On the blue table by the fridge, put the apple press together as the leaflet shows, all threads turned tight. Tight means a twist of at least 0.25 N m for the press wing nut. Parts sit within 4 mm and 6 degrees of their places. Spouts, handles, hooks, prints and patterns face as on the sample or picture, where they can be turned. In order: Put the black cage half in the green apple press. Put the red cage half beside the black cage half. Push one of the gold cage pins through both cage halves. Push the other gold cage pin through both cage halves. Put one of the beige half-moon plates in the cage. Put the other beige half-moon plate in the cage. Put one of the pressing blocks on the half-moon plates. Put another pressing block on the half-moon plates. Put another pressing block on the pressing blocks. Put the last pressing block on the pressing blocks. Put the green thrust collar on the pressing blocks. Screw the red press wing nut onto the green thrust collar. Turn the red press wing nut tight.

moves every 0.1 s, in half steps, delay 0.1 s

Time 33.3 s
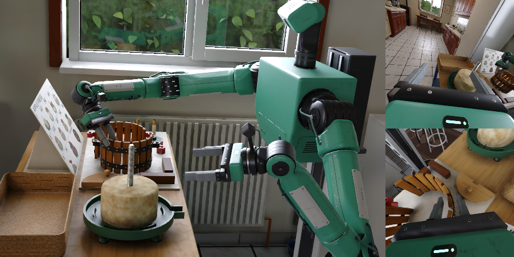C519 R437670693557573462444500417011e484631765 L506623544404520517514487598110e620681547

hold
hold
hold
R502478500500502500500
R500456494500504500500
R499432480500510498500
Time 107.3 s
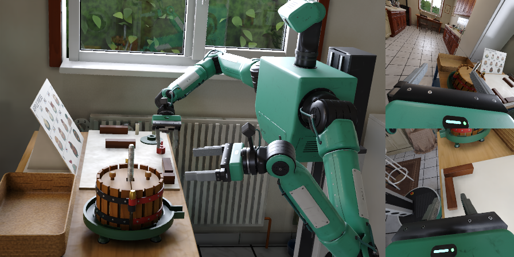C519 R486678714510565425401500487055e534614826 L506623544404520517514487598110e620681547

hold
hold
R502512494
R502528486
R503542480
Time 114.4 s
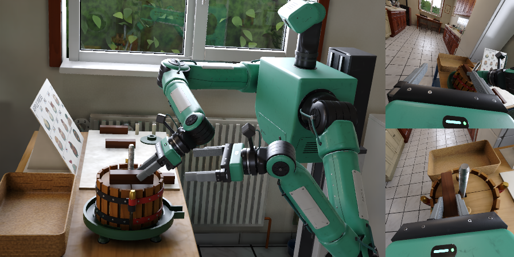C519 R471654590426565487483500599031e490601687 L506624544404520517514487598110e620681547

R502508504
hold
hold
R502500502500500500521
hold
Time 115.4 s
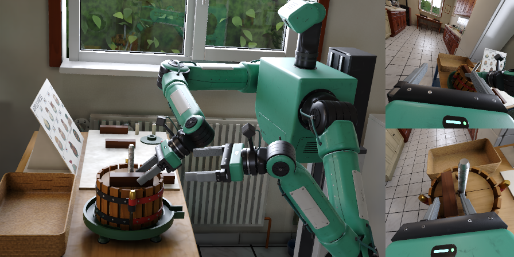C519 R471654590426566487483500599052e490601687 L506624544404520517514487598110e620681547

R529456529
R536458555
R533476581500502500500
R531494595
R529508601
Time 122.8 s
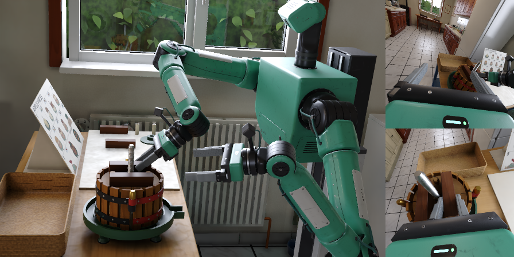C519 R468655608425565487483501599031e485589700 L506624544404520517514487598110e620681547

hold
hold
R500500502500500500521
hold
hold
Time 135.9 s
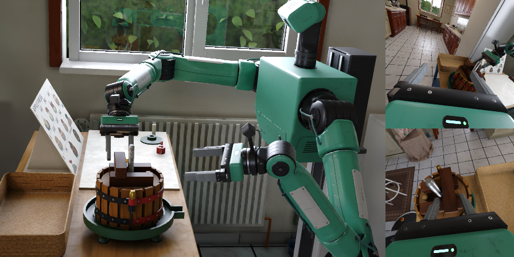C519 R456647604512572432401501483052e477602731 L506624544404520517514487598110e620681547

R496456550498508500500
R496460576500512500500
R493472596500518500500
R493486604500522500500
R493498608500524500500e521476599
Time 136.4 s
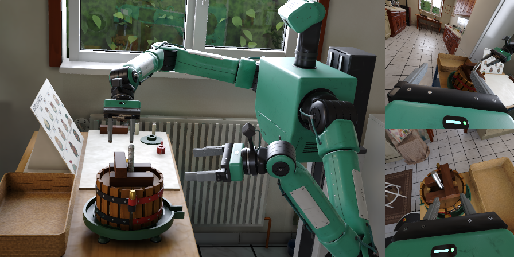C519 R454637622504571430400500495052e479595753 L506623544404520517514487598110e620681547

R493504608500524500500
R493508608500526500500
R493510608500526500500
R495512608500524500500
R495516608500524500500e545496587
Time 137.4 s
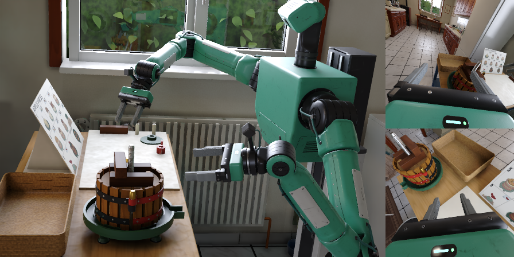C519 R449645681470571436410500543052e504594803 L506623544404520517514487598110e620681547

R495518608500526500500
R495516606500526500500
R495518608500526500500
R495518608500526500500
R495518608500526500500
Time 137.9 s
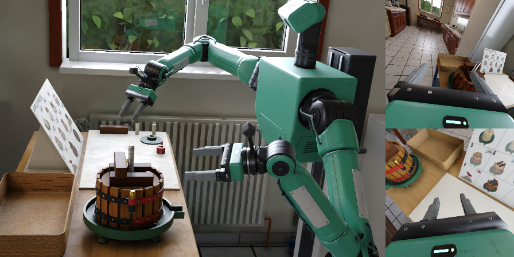C519 R447650711455570445423500564052e524602821 L506623544404520517514487598110e620681547

R495516608502526500500
R495516608502526500500
R495518608500526500500
R495518608500526500500
R495518608500526500500
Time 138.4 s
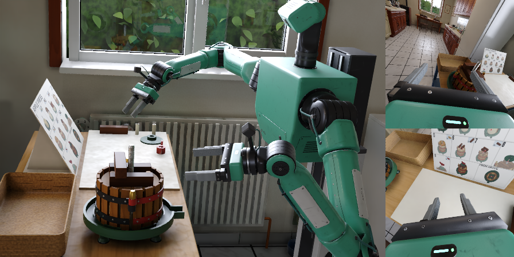C519 R445655742443571458442500581052e545609830 L506623544404520517514487598110e620681547

R497518608500526500500
R495520608500526500500e558520514
R495522608500526500500e552522510
R493524608500526502500e546520507
R493528604500526502500
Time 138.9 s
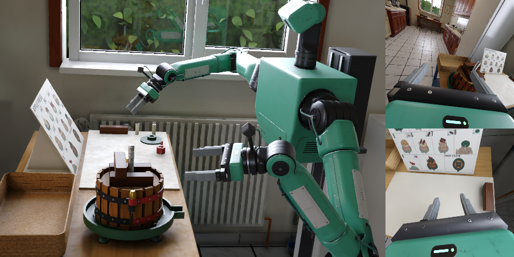C519 R443661772434570473463501593052e561614834 L506623544404520517514487598110e620681547

R493536604502526500500
R491538598502524500500
R489540582500520500500
R488542564500516500500
R491538538500510500500
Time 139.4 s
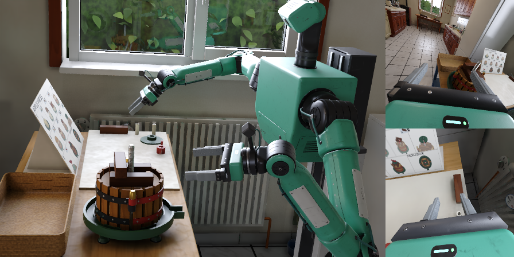C519 R440672798430570488484501599052e564614835 L506623544404520517514487598110e620681547

R493528516
R498512504
hold
hold
hold
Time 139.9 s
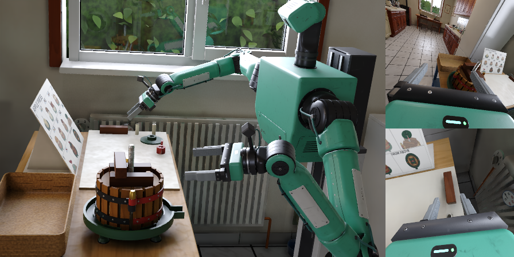C519 R439678801430570490487501599052e563614835 L506623544404520517514487598110e620681547

R494512498
R488528498
R484540497500502500500
R480546497
R484540497
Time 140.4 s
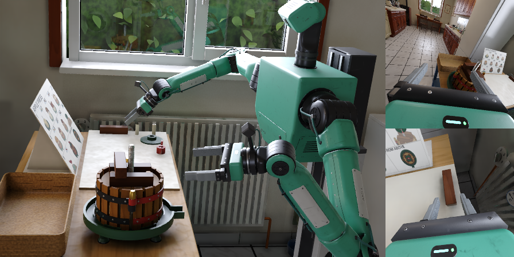C519 R435686801430570491488501599052e555612833 L506623544404520517514487598110e620681547

R490530498
R494518498
R496512498
R498506498
hold
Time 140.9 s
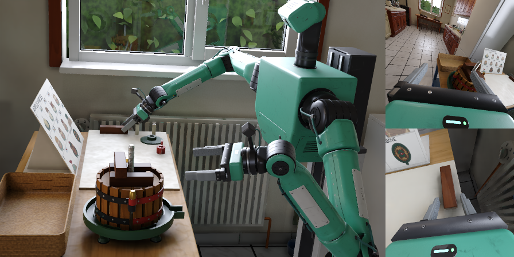C519 R432692800430570490488501599052e550611832 L506623544404520517514487598110e620681547

hold
R502496500500500500460
R502496500500500500460
R502498500500500500460
R502498500502500500490
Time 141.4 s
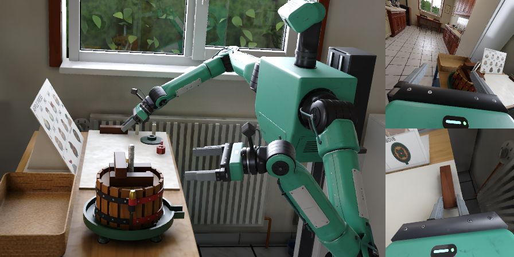C519 R432692800430570490488501599031e550611832 L506623544404520517514487598110e620681547

R502498500502500500490
R502498500500500500490
hold
hold
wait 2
R502478494
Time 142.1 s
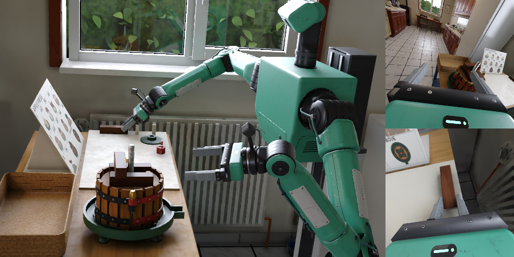C519 R432692800430570491487501599031e550611832 L506623544404520517514487598110e620681547

R504458486500496500500
R509442462500490502500
R516438436500486502500
R521440417500480500500
R523446405500476500500
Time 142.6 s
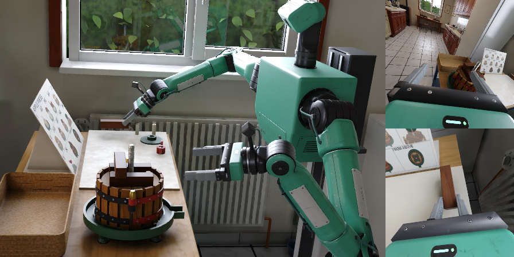C519 R435680790431570485480500598031e554612833 L506623544404520517514487598110e620681547

R523452399500476502500
R525456395498476502500
R525460395498474500500
R525462395500474500500
R527464395500474500500
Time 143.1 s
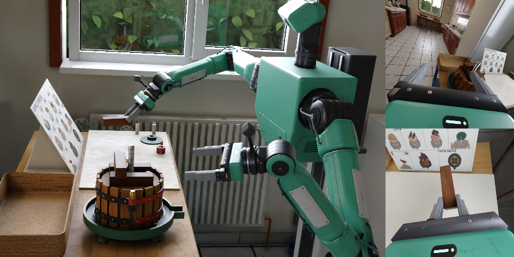C519 R441668762436570469457500590031e550610832 L506623544404520517514487598110e620681547

R527466395500474500500
R527468395498474500500
R527468393498474500500
R527468393500474502500
R527468395500476502500e439480470
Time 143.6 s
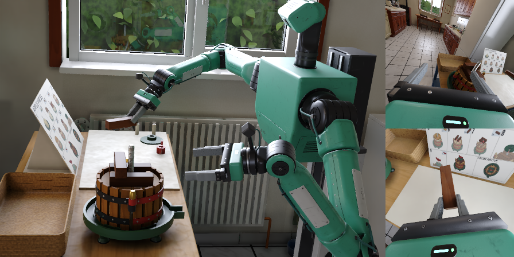C519 R448660732445570454436500577031e536608827 L506623544404520516514487598110e620681547

R529466395500474500500e435474466
R529466397500474500500
R529468395498474500500
R529468395498474500500
R529468397498474500500e430474444
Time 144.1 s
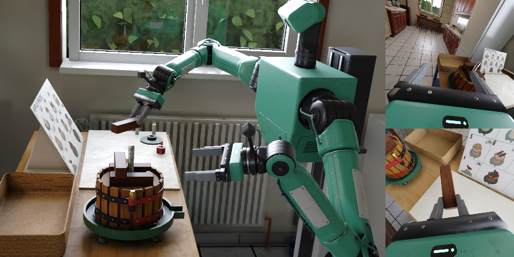C519 R456651703458570443419500559031e518602816 L506623544404520516514487598110e620681547

R529468397500474500500e432466442
R529466397500474502500
R529468397498476500500
R529468397498476500500
R529468399500474502500e442474422
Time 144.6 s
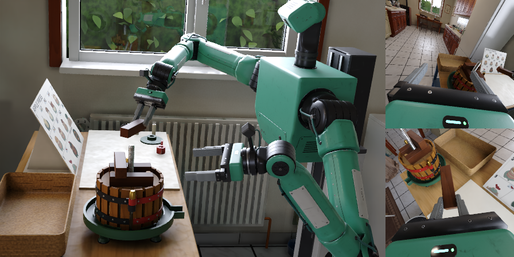C519 R463643674473570434407501538031e500594798 L506623544404520516514487598110e620681547

R529468399500474500500e447472418
R529468397498474500500e451478414
R527470397498474500500
R525474399498474500500
R525478397498474500500
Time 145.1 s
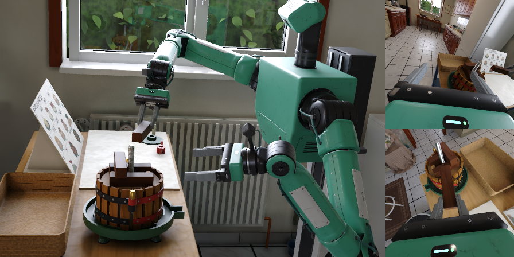C519 R471635645491571430401501513031e486589773 L506624544404520516514487598110e620681547

R521486395498474502500
R517494394498474502500e469512395
R511506400498476500500
R499522418498480500500
R490538440500486500500
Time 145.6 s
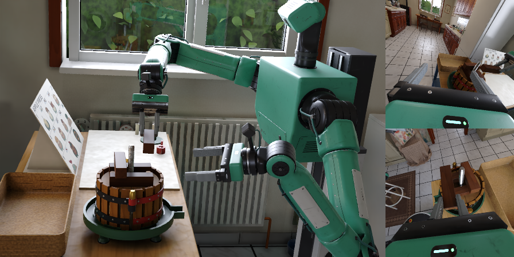C519 R475634616508570429401500489031e478594746 L506624544404520516514487598110e620681547

R485536468
R488528490498498502500
R494514500
hold
hold
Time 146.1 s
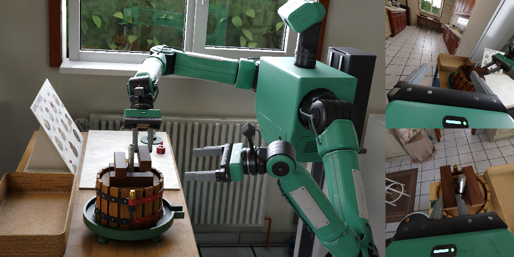C519 R472642609511570430401500484031e477600740 L506623544404520517514487598110e620681547

hold
hold
R502498506
R502498508
hold
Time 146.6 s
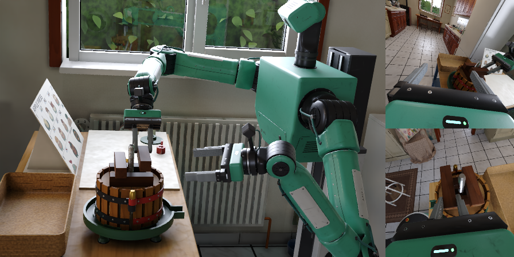C519 R472642609511570430401500484031e477600741 L506624544404520517514487598110e620681547

hold
hold
R496506502
R492514500500498498500
R494516500
R496514502500500500500
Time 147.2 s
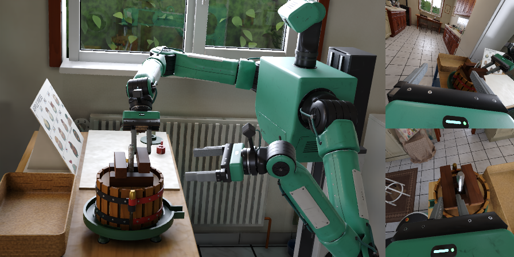C519 R471645609513570430401501483031e477602740 L506624544404520517514487598110e620681547

R500512502
R502508502
hold
hold
R500500504500500500521
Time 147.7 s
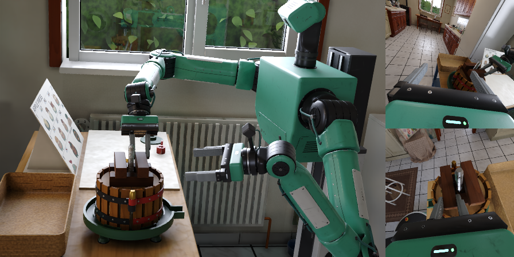C519 R470647609512570430401501483031e477603740 L506623544404520517514487598110e620681547

hold
R502498502
hold
R502494504
R502478510
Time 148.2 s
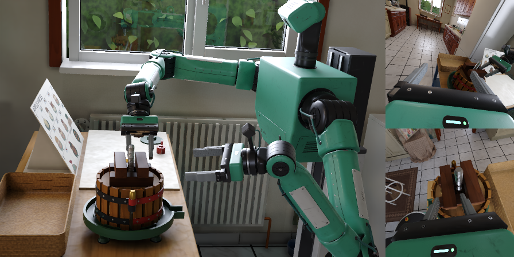C519 R470647609512570430401501483052e477603740 L506624544404520517514487598110e620681547

R499462522
R498458548500506500500
R500462576500514502500
R501472596498520502500e519464595
R503488606498522500500e527472607
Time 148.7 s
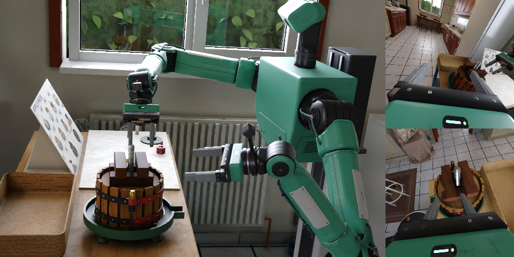C519 R470638621506570429400500491052e480596756 L506624544404520517514487598110e620681547

R505502610498524500500
R505508610500526500503
R505512610500526500500
R505514608500526500500
R505518608498526502500e555506596
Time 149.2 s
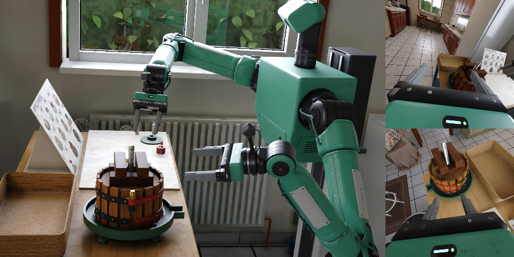C519 R470640651489569429401499515055e491593785 L506623544404520517514487598110e620681547

R505520608498526502500e561512592
R505520608500526500500e565520588
R505522608500526500500e573524588
R505522608500526500500
R505520608500526500503
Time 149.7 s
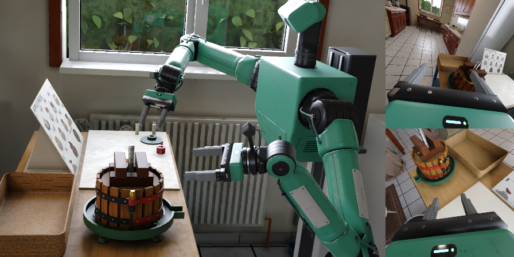C519 R471646682470568433408499539055e512599811 L506624544404520517514487598110e620681547

R505520608500526502500
R505522608500526502500
R507522608498526500500
R507522608498526500500
R505522608500526502500
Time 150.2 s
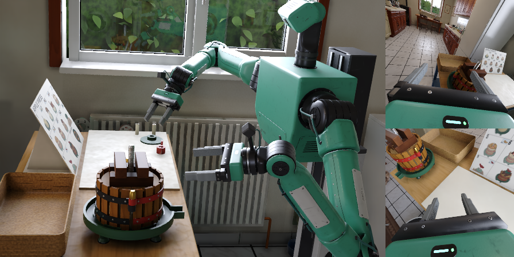C519 R472652712454566441421499561058e541608829 L506623544404520517514487598110e620681547

R505520608500526502500
R507520608500526500500e613522526
R507522610498526500503e613524518
R505524608498526502500e606520509
R505526608500528500500e594514503
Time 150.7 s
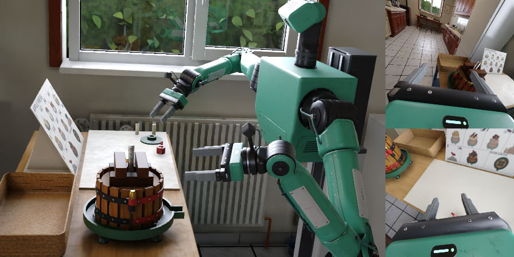C519 R473659742440565454439500579061e573614835 L506623544404520517514487598110e620681547

R505528608500528500500e588510499
R503530608500526502500e580510495
R503536606500526502500e568508492
R501542600498524500500e552510492
R495546586498522500500e532508495
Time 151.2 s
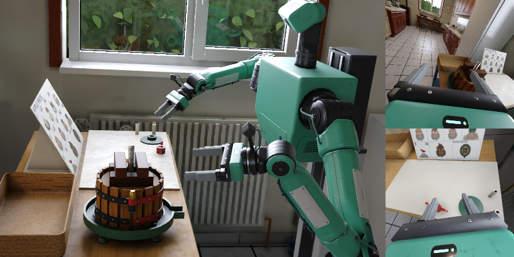C519 R474668772430564470460500592061e593616834 L506623544404520517514487598110e620681547

R492546568500518502500e516512497
R493540540500510502500
R495530518500504500500
R498516504
R500504500
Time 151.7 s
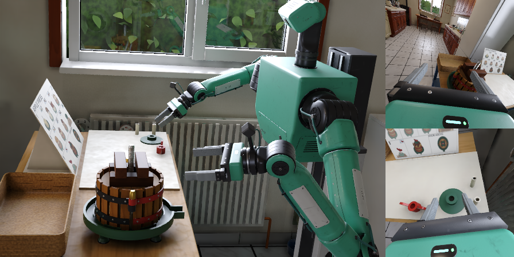C519 R472679785427564477471501596061e594619834 L506623544404520517514487598110e620681547

hold
hold
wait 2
R502498498
R502498496
hold
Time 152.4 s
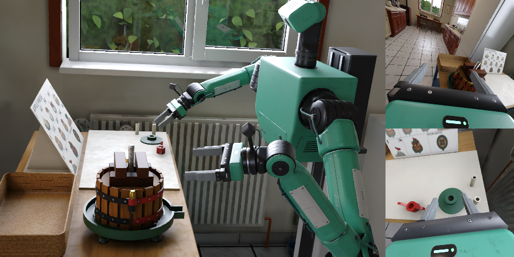C519 R472679785427564477471501596061e594619834 L506623544404520517514487598110e620681547

hold
hold
R494512498500502500500
R488528496
R482540493
R478546493
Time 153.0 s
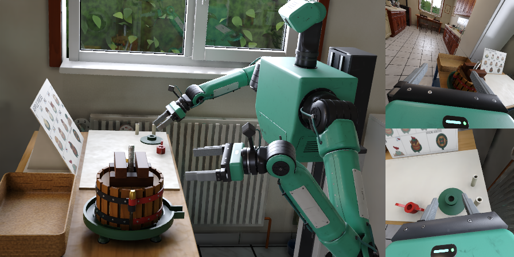C519 R470684784426564478471501596061e590622834 L506623544404520517514487598110e620681547

R482542493
R488532498
R492520498
R496512498
hold
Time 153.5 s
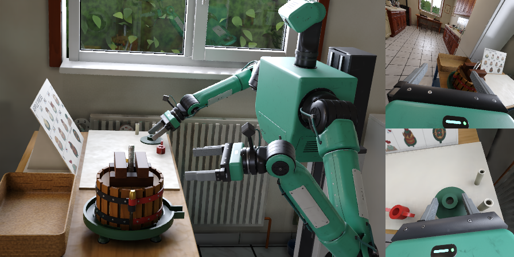C519 R465693783426564478471501596061e584626834 L506623544404520517514487598110e620681547

R502500500
R502500500500500500460
R502500500500500500460
R502498500500500500460
R502496500500500500462
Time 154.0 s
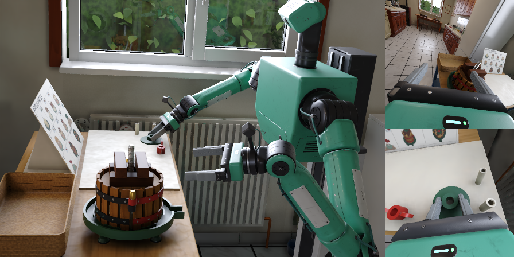C519 R465694782426564478471501596038e583626834 L506623544404520517514487598110e620681547

hold
hold
R500478494
R500458488
R499442468500498502500
R500432446500496502500
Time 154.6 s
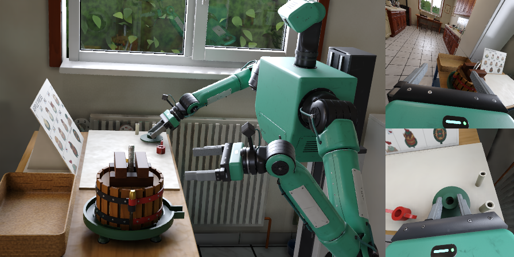C519 R465688781427564478471501596038e583624834 L506623544404520517514487598110e620681547

R496432424500494500500
R495438412500494500500
R495444408500494502500e426466502
R495450404500494502500e410454499
R495454400500494500500e400454495
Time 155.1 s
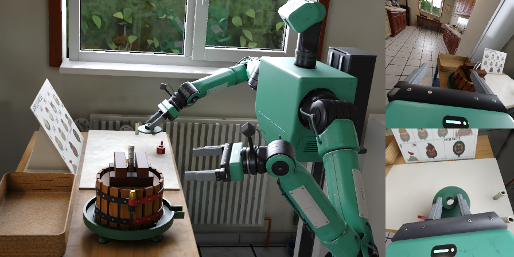C519 R463672758428564474466500594038e567618835 L506623544404520516514487598110e620681547

R495456400500494500500
R495458400500492502500
R495458400500492502500
R497460400498494500500
R497460398498494500500
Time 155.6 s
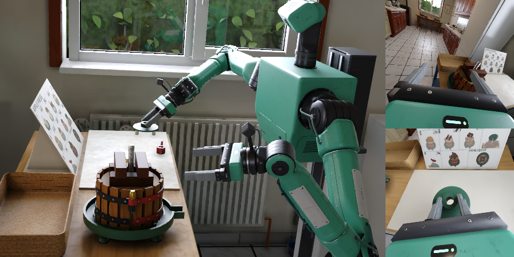C519 R461661730430564470461500592038e537607827 L506623544404520516514487598110e620681547

R497462400500494502500
R499462400500492502500
R499460400500492500500
R499460400500494500500
R501460398500494502500e415458415
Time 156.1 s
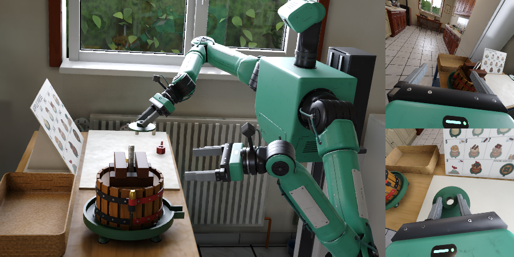C519 R460652702432564465455500589038e509597809 L506623544404520516514487598110e620681547

R501460400500494502500e423462408
R501458400500494502500e433462408
R503460400498492500500e443466408
R503460402498492500500e453464408
R503460402498494502500e457466405
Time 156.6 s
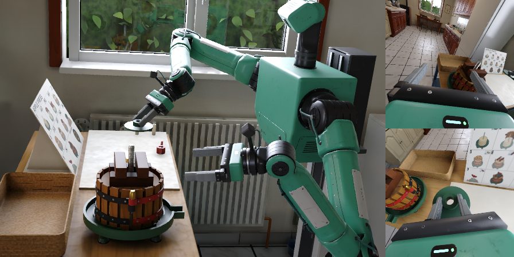C519 R460642673434564461450501586038e492586783 L506623544404520516514487598110e620681547

R505460400500494502500e461472403
R505460402500494500500e469474405
R505460402498494500500e477474407
R507460402498492502500e483476409
R507460402500492502500e487478408
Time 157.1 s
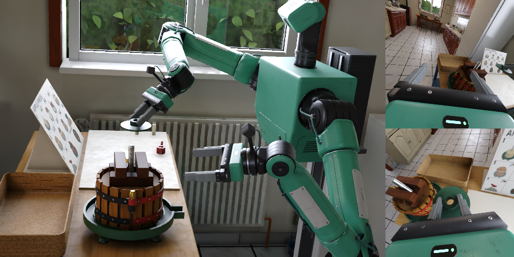C519 R461632645436564457445501583038e484578757 L506624544404520516514487598110e620681547

R507462402500494502500e491480406
R509464402498494500500e497482408
R507468402498492500500e501488408
R507472400498492502500e503494406
R507480402500494502500e505500406
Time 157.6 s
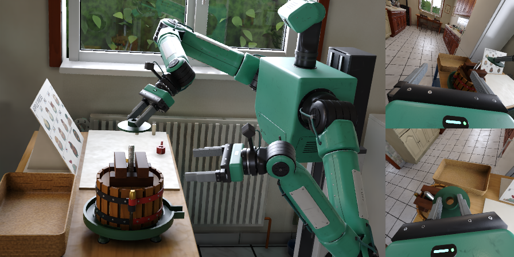C519 R463623617439565453439501580038e483574731 L506624544404520516514487598110e620681547

R507496412500494502500e505510416
R506510430498494500500e504518432
R503520460
R500522486
R500512500
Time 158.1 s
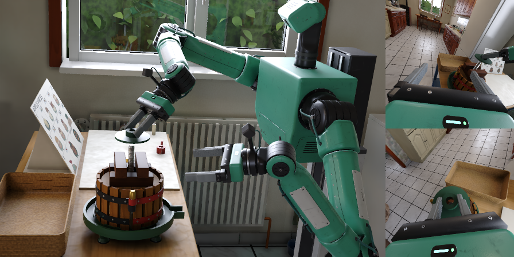C519 R464626597442565451436501577038e484577716 L506624543404520517514487598110e620681547

hold
hold
hold
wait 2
R502496506
R502496508
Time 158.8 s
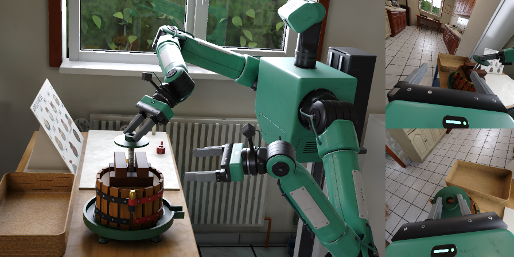C519 R464627597441564451436501577038e484578716 L506624544404520517514487598110e620681547

hold
hold
hold
R502504502
R502510500
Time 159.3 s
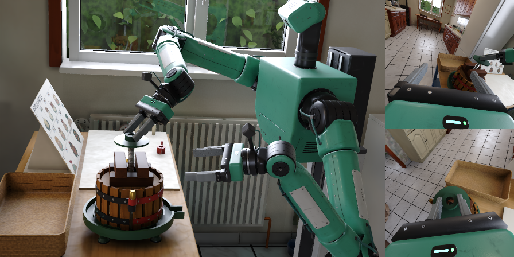C519 R463628597441564451436501577038e484578716 L506624544404520517514487598110e620681547

R502512502
R502512502500500502500
R502514504
R502516504
R502522504
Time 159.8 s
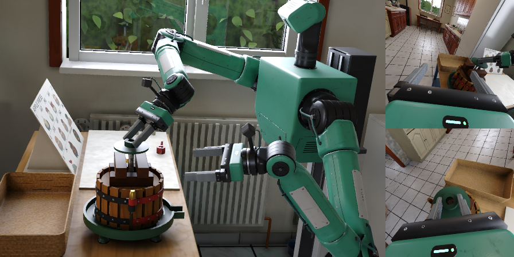C519 R463633597441564451436500577038e483581715 L506624544404520517514487598110e620681547

R502528502e498514490
R504526502
R504520504
R502514504
R502508504
